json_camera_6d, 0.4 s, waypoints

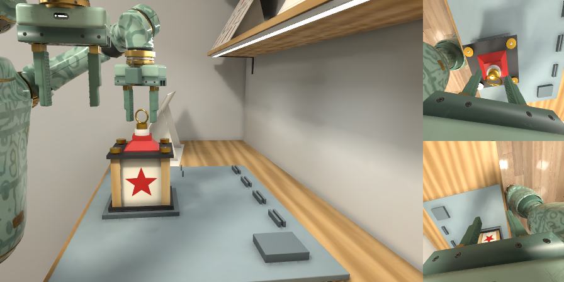R -201 -62 474, -2 98 18, -99 1 -16, 55. L -167 -58 793, -2 98 19, 96 6 -25, 50. Base. Camera 322, 2 -98 -18
{"right": {"position": [-0.201, -0.062, 0.474], "rotation": [0.160, 0.181, -0.970, -0.987, 0.009, -0.161], "gripper": 0.055}, "left": {"position": [-0.167, -0.058, 0.793], "rotation": [0.262, -0.175, 0.949, 0.965, 0.064, -0.254], "gripper": 0.050}, "base": [0.000, 0.000, 0.000]}

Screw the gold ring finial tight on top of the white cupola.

{"right": {"position": [-0.201, -0.062, 0.474], "rotation": [0.160, 0.181, -0.970, -0.987, 0.009, -0.161], "gripper": 0.055}, "left": {"position": [-0.167, -0.057, 0.793], "rotation": [-0.545, -0.167, 0.822, 0.838, -0.083, 0.539], "gripper": 0.050}, "base": [0.000, 0.000, 0.000]}
